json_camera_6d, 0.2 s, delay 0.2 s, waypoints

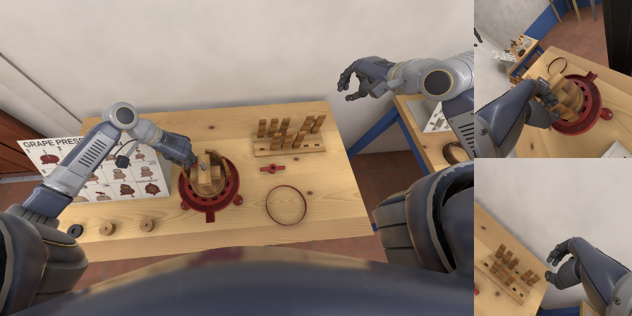R 301 -181 565, -5 26 96, -29 -93 24, 16, tips 15 31 124, 24 63 125, 6 62 125, -10 40 66, -22 39 59. L -175 20 676, 1 43 90, -99 -15 8, 5, tips 15 -37 124, 24 -56 125, 5 -57 124, -10 -43 56, -22 -41 51. Base. Head -5 65. Camera 844, 0 -42 -91
{"right": {"position": [0.301, -0.181, 0.565], "rotation": [-0.957, 0.262, -0.125, -0.286, -0.928, 0.239], "gripper": 0.016, "thumb": [0.015, 0.031, 0.124], "index": [0.024, 0.063, 0.125], "middle": [0.006, 0.062, 0.125], "ring": [-0.010, 0.040, 0.066], "little": [-0.022, 0.039, 0.059]}, "left": {"position": [-0.175, 0.020, 0.676], "rotation": [-0.166, 0.889, -0.427, -0.986, -0.147, 0.079], "gripper": 0.005, "thumb": [0.015, -0.037, 0.124], "index": [0.024, -0.056, 0.125], "middle": [0.005, -0.057, 0.124], "ring": [-0.010, -0.043, 0.056], "little": [-0.022, -0.041, 0.051]}, "base": [0.000, 0.000, 0.000], "head": [-0.089, 1.135]}

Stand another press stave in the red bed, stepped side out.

{"right": {"position": [0.301, -0.181, 0.565], "rotation": [-0.954, 0.270, -0.129, -0.294, -0.926, 0.237], "gripper": 0.016, "thumb": [0.015, 0.032, 0.124], "index": [0.024, 0.062, 0.125], "middle": [0.006, 0.063, 0.125], "ring": [-0.010, 0.040, 0.065], "little": [-0.021, 0.040, 0.058]}, "left": {"position": [-0.176, 0.024, 0.683], "rotation": [-0.172, 0.888, -0.426, -0.985, -0.152, 0.082], "gripper": 0.015, "thumb": [0.015, -0.031, 0.124], "index": [0.024, -0.062, 0.125], "middle": [0.006, -0.062, 0.125], "ring": [-0.010, -0.043, 0.056], "little": [-0.021, -0.041, 0.052]}, "base": [0.000, 0.000, 0.000], "head": [-0.089, 1.135]}
